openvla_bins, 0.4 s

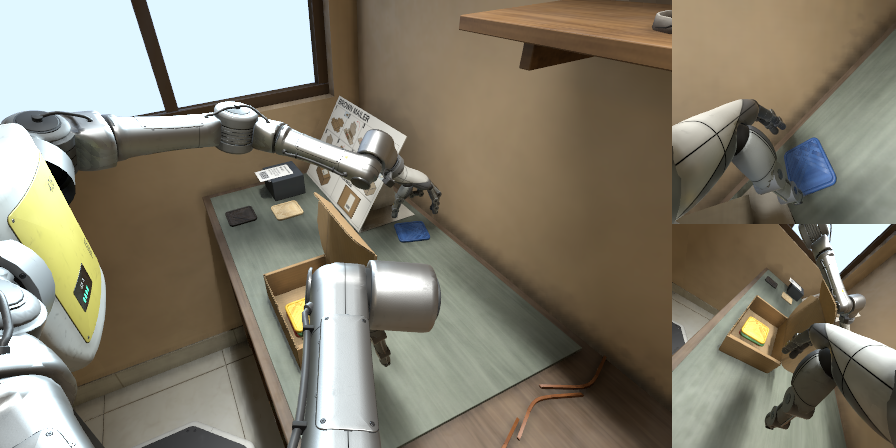R 54 175 645, 13 76 64, -26 -60 76, 96, tips 10 -5 133, 25 107 135, 7 107 135, -11 44 72. L 218 -35 1082, 6 78 63, -97 19 -14, 96, tips 10 5 134, 25 -107 135, 7 -108 135, -11 -43 71. Base. Camera 690, -6 -82 -58

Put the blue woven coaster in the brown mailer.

128 128 128 128 128 128 236 128 128 128 128 128 128 128 128 128 128 128 128 128 141 138 128 128 128 251 127 131 128 128 125 128 127 126 129 128 128 128 128 128 128
